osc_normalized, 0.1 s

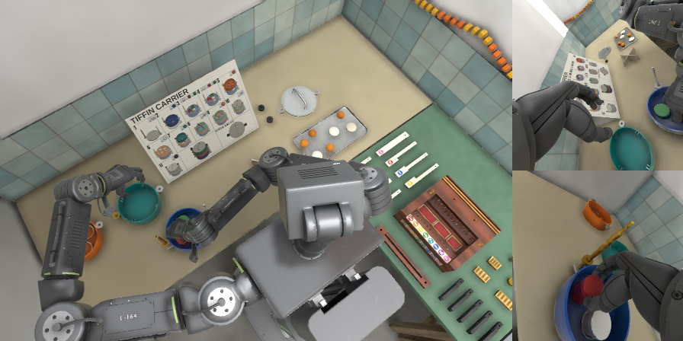R 335 241 871, 0 0 -100, 78 62 0, 36, tips 12 14 104, 20 63 105, 5 63 105, -9 35 47, -18 35 43. L 482 269 1085, 0 0 -100, -34 94 0, 43, tips 13 -12 104, 20 -67 105, 6 -67 105, -8 -34 55, -18 -33 50. Base. Camera 10 163 2026, 31 -21 -93, -57 -82 0

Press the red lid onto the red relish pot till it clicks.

[-0.002, -0.003, -0.003, 0.000, 0.000, 0.000, 0.47, 0.000, 0.000, 0.000, 0.000, 0.000, 0.000, 0.000, 0.000, 0.000, 0.000, 0.000, 0.000, 0.000, 0.000, 0.000, 0.000, 0.000, 0.000, 0.000, 0.000, 0.000, -0.06, 0.000, 0.000, 0.000, 0.000, 0.000, 0.000, 0.000, 0.000, 0.000, 0.000, 0.000, 0.000, 0.000, 0.000, 0.000, 0.000, 0.000, 0.000]
